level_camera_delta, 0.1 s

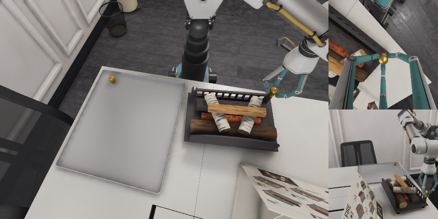R 371 586 366, 0 100 0, 100 0 3, 25, tips 0 -18 199, 17 10 199, -16 9 199. Base. Camera 694, -6 89 46, 100 7 0

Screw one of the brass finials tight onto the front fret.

R500499500500455500502t500499500i501501500m499501500 B500500500
